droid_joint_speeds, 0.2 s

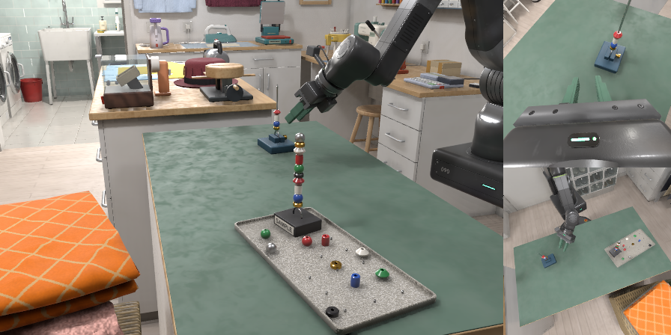R joints 16 36 114 -92 34 -45, 511 -258 127, 26 -66 -71, -93 -37 0, 30. Torso joints 434. Base. Camera 1128 736 407, -42 -84 -34, -89 45 0

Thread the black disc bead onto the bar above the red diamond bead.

[-0.50, 0.00, 0.06, -0.09, 0.07, 0.19, 0.73, 0.000, 0.000, 0.000, 0.00]
